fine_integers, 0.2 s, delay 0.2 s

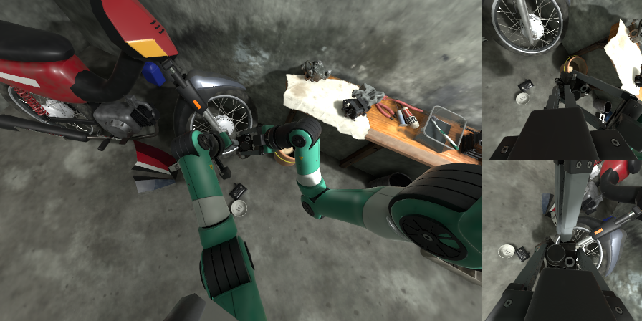R 361 -284 53, 67 8 -74, 56 -71 42, 61. L 383 -255 72, -4 -56 -83, -50 -71 50, 10. Base. Camera 228 -48 578, 19 -31 -93, -86 -51 0
36078,-28423,5330,25388,10810,10232,6071,38275,-25536,7249,24637,-6809,1473,999,0,0,0

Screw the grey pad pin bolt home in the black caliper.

36126,-28497,5529,25372,10766,10260,5097,38203,-25589,7254,24555,-6870,1445,1697,0,1,5
